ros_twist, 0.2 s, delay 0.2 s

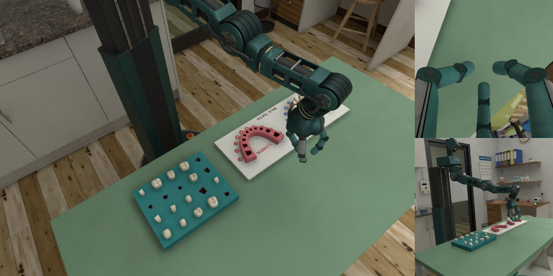R 650 -96 116, 25 -8 -97, 91 -32 26, 30, tips 0 -24 152, 20 11 152, -20 11 152. Base. Camera 702 -605 776, -39 48 -78, 83 56 -7

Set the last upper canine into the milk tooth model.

twist: {linear: {x: -0.082, y: -0.242, z: 0.000}, angular: {x: -0.05, y: 0.02, z: -1.85}}
gripper: {position: 0.029}
thumb: {thumb_x: 0.000, thumb_y: 0.000, thumb_z: 0.000}
index: {index_x: 0.000, index_y: 0.000, index_z: 0.000}
middle: {middle_x: 0.000, middle_y: 0.000, middle_z: 0.000}
cmd_vel: {linear: {x: 0.000, y: 0.000}, angular: {z: 0.00}}
